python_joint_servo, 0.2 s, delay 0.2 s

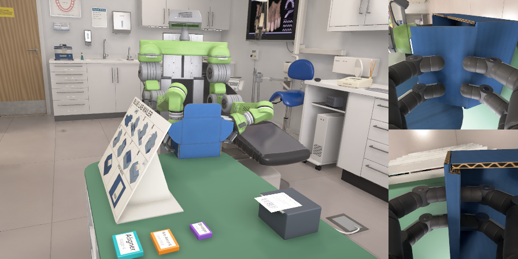R joints -13 27 61 23 57 -144 -29, 614 -77 756, 1 0 -100, -15 99 0, 5, tips 19 -10 128, 18 11 127, -18 11 128, -18 -10 128. L joints 15 4 82 16 112 -124 -39, 588 96 831, 14 -91 -38, -6 38 -92, 18, tips 18 17 130, 18 -17 130, -18 -17 130, -18 17 130. Torso joints 462. Base. Camera 1882 -157 1216, -96 12 -27, 11 99 3
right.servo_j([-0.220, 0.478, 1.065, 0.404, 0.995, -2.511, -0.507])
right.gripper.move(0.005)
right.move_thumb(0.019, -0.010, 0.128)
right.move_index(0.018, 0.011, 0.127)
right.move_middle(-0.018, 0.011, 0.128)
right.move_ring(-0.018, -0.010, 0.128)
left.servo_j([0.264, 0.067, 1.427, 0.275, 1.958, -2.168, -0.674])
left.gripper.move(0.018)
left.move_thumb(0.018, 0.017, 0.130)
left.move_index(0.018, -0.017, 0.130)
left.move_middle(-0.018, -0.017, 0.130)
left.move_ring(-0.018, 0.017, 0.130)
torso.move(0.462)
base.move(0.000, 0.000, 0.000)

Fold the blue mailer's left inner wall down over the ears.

right.servo_j([-0.223, 0.469, 1.046, 0.412, 0.987, -2.495, -0.517])
right.gripper.move(0.000)
right.move_thumb(0.018, 0.005, 0.118)
right.move_index(0.018, -0.011, 0.112)
right.move_middle(-0.018, -0.012, 0.110)
right.move_ring(-0.018, 0.016, 0.109)
left.servo_j([0.191, 0.082, 1.462, 0.306, 1.706, -2.210, -0.594])
left.gripper.move(0.024)
left.move_thumb(0.018, 0.021, 0.132)
left.move_index(0.018, -0.019, 0.130)
left.move_middle(-0.018, -0.019, 0.131)
left.move_ring(-0.018, 0.019, 0.130)
